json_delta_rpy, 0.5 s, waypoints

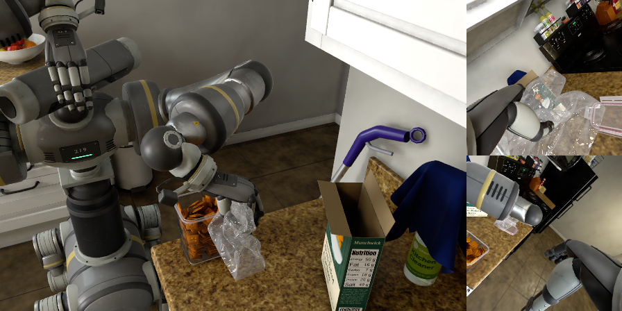R 430 28 1323, 0 0 -100, 100 0 0, 81, tips 13 -10 103, 18 89 104, 3 90 105, -11 90 102, -24 88 86. L 688 241 1140, 17 20 -97, -41 -88 -25, 0, tips 13 -31 103, 18 -42 105, 4 -43 104, -11 -39 103, -23 -40 92. Camera 1166 9 1637, -77 33 -55, 39 92 0

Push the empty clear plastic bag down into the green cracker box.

{"right": {"position": {"x": 0.4, "y": 0.6, "z": -0.4}}, "left": {"position": {"x": 9.1, "y": 77.0, "z": 75.2}, "rotation": {"roll": 5.1, "pitch": -0.5, "yaw": -10.1}, "thumb": {"thumb_x": 0.6, "thumb_y": 0.3, "thumb_z": 0.5}, "index": {"index_x": -0.2, "index_y": 3.2, "index_z": -0.3}, "middle": {"middle_x": 0.0, "middle_y": 0.1, "middle_z": 1.0}, "ring": {"ring_x": 0.1, "ring_y": 0.5, "ring_z": -0.2}, "little": {"little_x": 0.4, "little_y": -0.1, "little_z": 0.6}}}
